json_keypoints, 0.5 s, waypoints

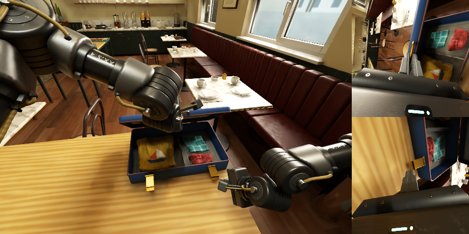R 471 -156 97, 59 28 -76, 74 18 65, 0. L 606 27 316, 83 -16 -53, -55 -13 -82, 8. Base. Head 4 36. Camera 138 5 637, 81 6 -59, 7 -100 0
{"right": {"points": [400.1, -190.1, 187.4, 463.4, -157.9, 90.2, 478.3, -154.4, 103.1]}, "left": {"points": [506.4, 46.2, 380.0, 598.4, 25.2, 304.5, 613.9, 28.9, 327.5]}, "base": [0.0, 0.0, 0.000], "head": [0.069, 0.627]}

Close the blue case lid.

{"right": {"points": [400.0, -190.1, 187.4, 463.2, -158.0, 90.0, 478.4, -154.3, 103.3]}, "left": {"points": [469.5, 37.7, 335.2, 558.9, 16.4, 257.1, 573.7, 19.9, 277.1]}, "base": [0.1, 0.0, 0.000], "head": [0.069, 0.629]}
